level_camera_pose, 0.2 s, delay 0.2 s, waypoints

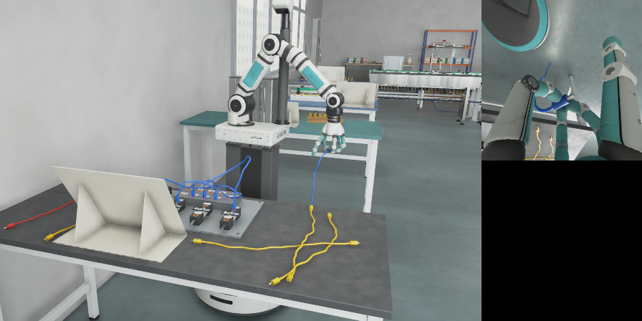R 442 517 1880, 0 100 0, 54 0 -84, 11, tips 0 -14 132, 96 -31 142, 8 10 132, -8 11 131, -89 -29 145. Base. Camera 1499, 0 29 96, 100 -1 0
R611629720500600500554500416011t500500500i500500500m500500500r500500500l500500500 B500500500

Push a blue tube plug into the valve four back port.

R611629720501600500554499416000t499514488m505489496r501486490
